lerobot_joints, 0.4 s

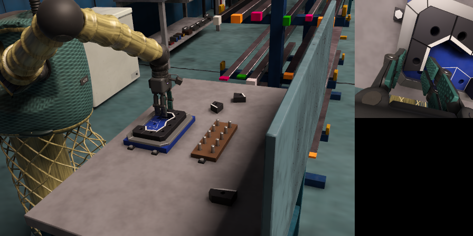R joints 124 29 54 125 -73 -60 91, 566 -35 54, 0 0 -100, -16 -99 0, 42. Torso joints 580. Base. Camera 1035 -1237 687, -29 84 -47, 95 29 -8
{"j1.pos": 124.2, "j2.pos": 28.9, "j3.pos": 54.3, "j4.pos": 124.7, "j5.pos": -73.2, "j6.pos": -60.4, "j7.pos": 91.2, "grip.pos": 37, "t1.pos": 579.9, "forward.pos": 0.0, "left.pos": 0.0, "turn_left.pos": 0.0}

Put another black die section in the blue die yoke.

{"j1.pos": 125.0, "j2.pos": 29.1, "j3.pos": 54.6, "j4.pos": 124.7, "j5.pos": -72.3, "j6.pos": -60.8, "j7.pos": 90.7, "grip.pos": 37, "t1.pos": 579.9, "forward.pos": 0.0, "left.pos": 0.0, "turn_left.pos": 0.0}
